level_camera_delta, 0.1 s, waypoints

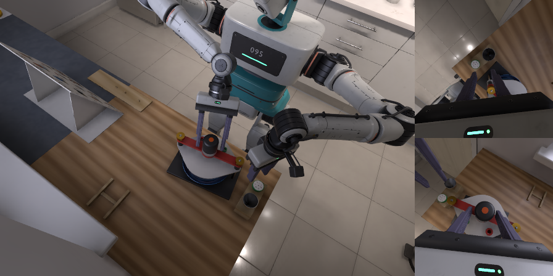R 66 662 398, -8 85 -52, -99 0 14, 70. L 213 657 295, 0 100 0, -89 0 -45, 42. Base. Camera 1647, 7 84 54, 100 -8 0

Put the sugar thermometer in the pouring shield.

R502450534499500500500 L524548507500516500520 B500500500
